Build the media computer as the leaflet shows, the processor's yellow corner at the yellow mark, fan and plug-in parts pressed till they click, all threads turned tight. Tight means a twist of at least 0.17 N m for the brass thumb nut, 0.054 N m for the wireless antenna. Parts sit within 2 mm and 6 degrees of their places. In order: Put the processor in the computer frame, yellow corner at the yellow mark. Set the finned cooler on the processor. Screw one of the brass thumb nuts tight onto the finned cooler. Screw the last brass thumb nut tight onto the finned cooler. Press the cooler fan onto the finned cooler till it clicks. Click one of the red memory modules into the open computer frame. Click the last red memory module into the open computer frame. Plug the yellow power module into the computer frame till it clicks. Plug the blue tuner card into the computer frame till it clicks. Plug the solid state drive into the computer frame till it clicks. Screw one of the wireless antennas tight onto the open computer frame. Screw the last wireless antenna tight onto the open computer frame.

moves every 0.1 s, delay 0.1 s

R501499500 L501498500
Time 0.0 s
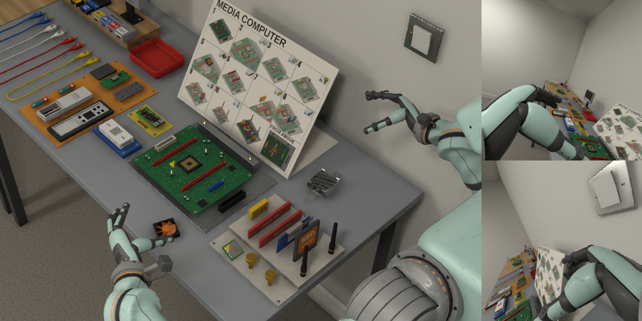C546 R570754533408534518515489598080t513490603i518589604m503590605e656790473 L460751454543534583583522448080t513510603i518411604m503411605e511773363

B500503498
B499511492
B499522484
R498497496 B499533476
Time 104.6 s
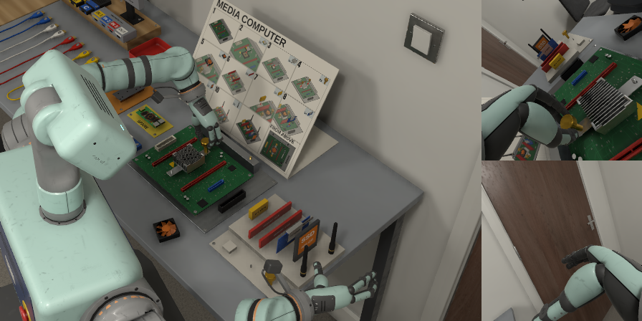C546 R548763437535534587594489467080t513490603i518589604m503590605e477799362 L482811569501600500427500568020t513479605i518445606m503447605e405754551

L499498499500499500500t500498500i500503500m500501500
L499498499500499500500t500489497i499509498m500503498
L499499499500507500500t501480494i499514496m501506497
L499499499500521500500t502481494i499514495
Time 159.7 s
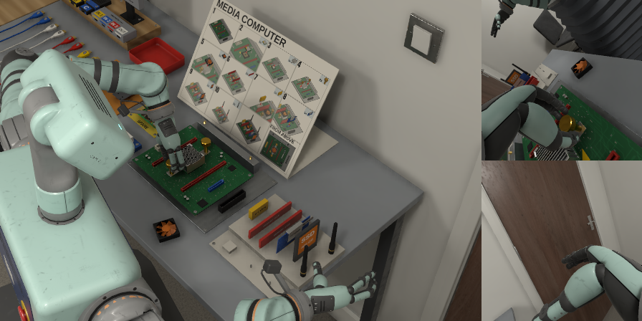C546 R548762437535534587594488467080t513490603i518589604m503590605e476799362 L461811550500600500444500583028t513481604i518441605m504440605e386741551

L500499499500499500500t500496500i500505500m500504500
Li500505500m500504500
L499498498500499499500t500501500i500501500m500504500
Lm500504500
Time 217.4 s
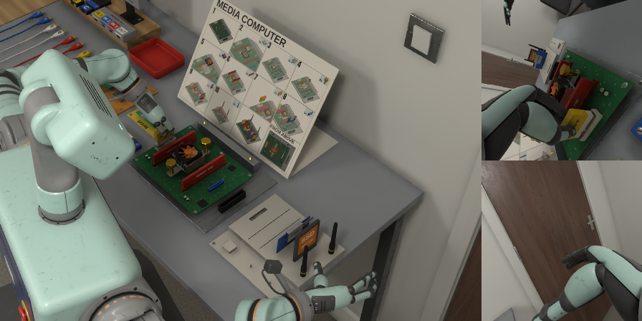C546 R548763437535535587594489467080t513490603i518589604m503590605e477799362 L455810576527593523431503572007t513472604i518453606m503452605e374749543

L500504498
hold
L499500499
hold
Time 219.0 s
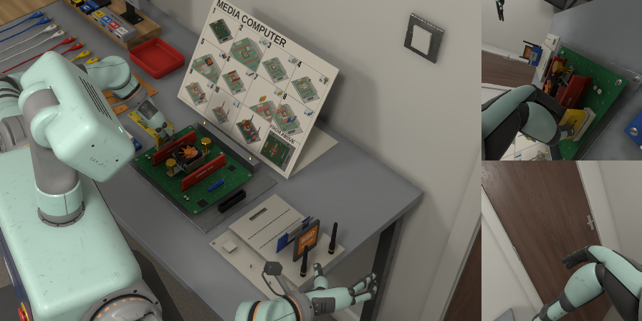C546 R548763437535534587594489467080t513490603i518589604m503590605e477799362 L455813576527593526430500572006t511471604i517453606m504452605e374751542

L499499499t501492498i500506498m500503499
Lt499500500i499499500m500499500
Lt499501500m500499500
Lt499501500i499498500m500498500
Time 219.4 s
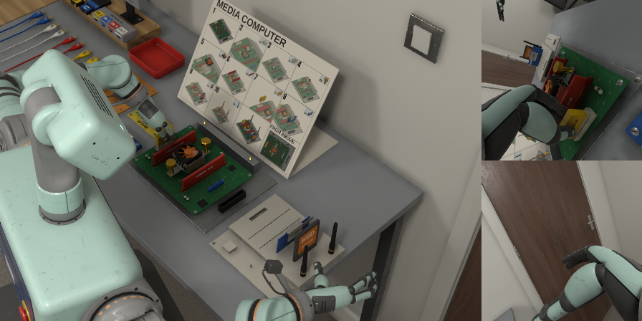C546 R548763437535535587594489467080t513490603i518589604m503590605e477799362 L455813576527593525430500572008t512472604i519452606m504451605e374751542

Lt500502500i499498500m500498500
Lt500505499i499494499m500495499
L500498499t501504500i500493499m500495500
Lt502502500i500496499m499497500
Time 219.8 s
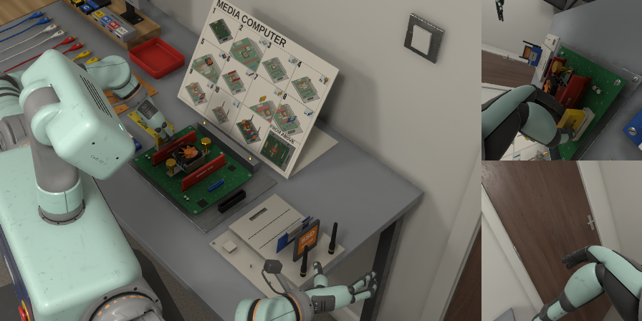C546 R548763437535535587594489467080t513490603i518589604m503590605e477799362 L455814576526593525430500572016t511476604i517447606m504447605e374751542

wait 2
Li501500500
L500498499
hold
L500496498
L501487497
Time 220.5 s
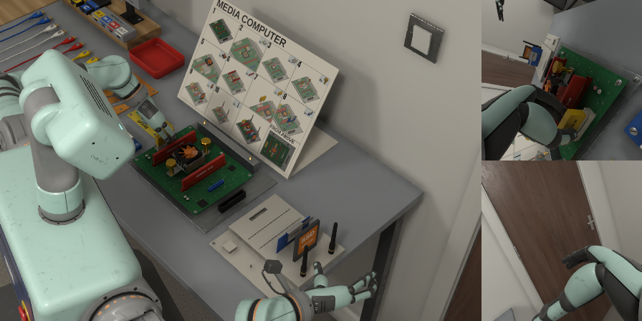C546 R548763437535534587594489467080t513490603i518589604m503590605e477799362 L455813576526593525430500572019t512477604i518445605m503445605e374751542

L503479495
L512476486498500499500e499484505
L523478476497500498500
L532484469496501498500
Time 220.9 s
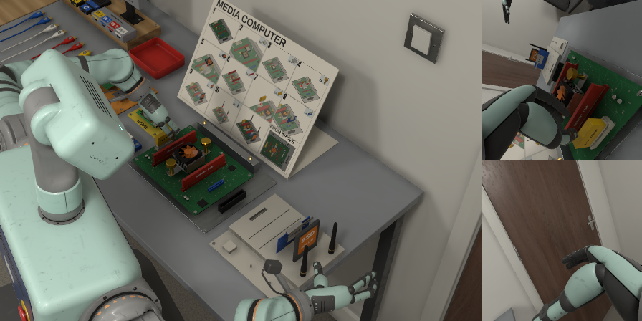C546 R548762437535534587594489467080t513490603i518589604m503590605e477799362 L459805572527593524430502572019t513477604i518445605m503445605e373746544

L537490464496501497500
L539494462496501497500
L538496461495501497500
L538496460495500497500
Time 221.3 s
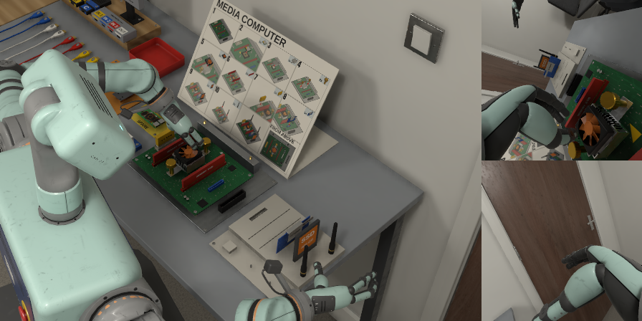C546 R548763437535535587594489467080t513490603i518589604m503590605e477799362 L475802556530594518431508572019t513477604i518445605m503445605e379746546

L539497460496500497500
L539497461496501496500
L539497461495501496500
L539497461495501497500
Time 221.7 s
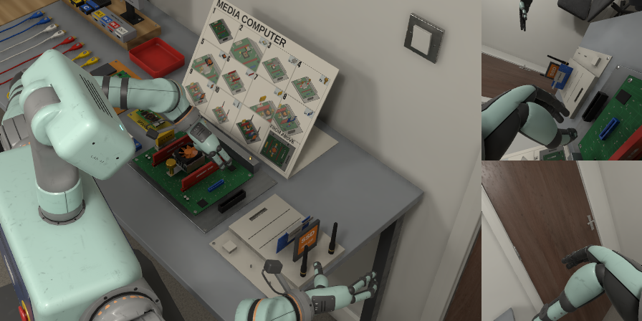C546 R548763437535535587594489467080t513490603i518589604m503590605e477799362 L492801539535593511432516572019t513477604i518445605m503445605e390753548

L539497461496501497500
L539497461496501497500
L538497461496500497500
L538497461495500497500
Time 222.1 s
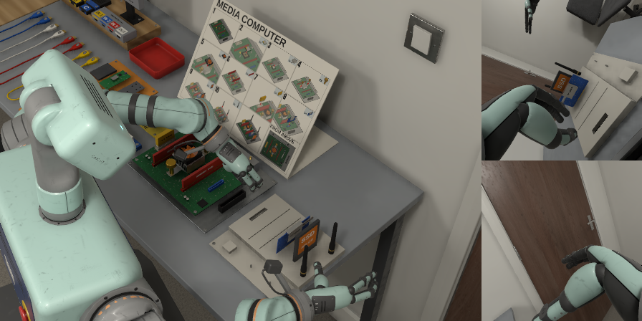C546 R548763437535535587594489467080t513490603i518589604m503590605e476799362 L510801522538592505434524571019t513477604i518445605m503445605e405762547

L538498462495501497500
L537501463496501497500
L533504466497500497500
L524508475498500497500
